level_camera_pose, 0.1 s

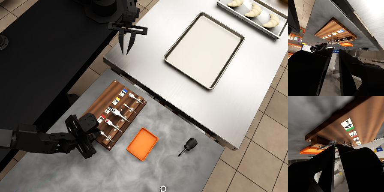R -52 853 250, 61 68 40, -55 0 84, 6. L 29 776 553, -6 54 -84, 100 0 -8, 12. Camera 909, 12 90 42, 99 -13 0
R487713312561568540445500584006 L507694388494554416600500492012

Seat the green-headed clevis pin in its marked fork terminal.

R487714312561568540445500584021
